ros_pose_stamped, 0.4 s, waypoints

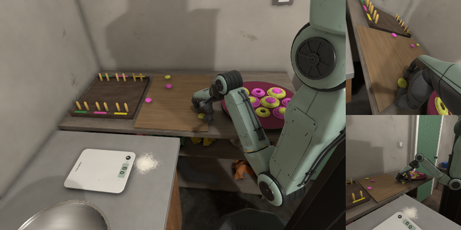R 350 -306 18, 0 0 -100, 67 -75 0, 21, tips 22 28 129, 22 84 130, 8 52 90, -13 48 80. Base. Camera 251 389 642, 24 -72 -66, -97 -25 -8
pose: {position: {x: 0.3505, y: -0.3059, z: 0.0184}, orientation: {x: 0.934, y: 0.356, z: 0.000, w: 0.000}}
gripper: {position: 0.0211}
thumb: {thumb_x: 0.0224, thumb_y: 0.0282, thumb_z: 0.1286}
index: {index_x: 0.0225, index_y: 0.0843, index_z: 0.1304}
middle: {middle_x: 0.0079, middle_y: 0.0525, middle_z: 0.0899}
ring: {ring_x: -0.0135, ring_y: 0.0481, ring_z: 0.0801}
base: {forward: 0.0000, left: 0.0000, turn_left: 0.000}

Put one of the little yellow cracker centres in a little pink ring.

pose: {position: {x: 0.3503, y: -0.3058, z: 0.0181}, orientation: {x: 0.934, y: 0.356, z: 0.000, w: 0.000}}
gripper: {position: 0.0104}
thumb: {thumb_x: 0.0224, thumb_y: 0.0369, thumb_z: 0.1287}
index: {index_x: 0.0236, index_y: 0.0756, index_z: 0.1304}
middle: {middle_x: 0.0071, middle_y: 0.0525, middle_z: 0.0895}
ring: {ring_x: -0.0134, ring_y: 0.0481, ring_z: 0.0804}
base: {forward: 0.0000, left: 0.0001, turn_left: 0.000}
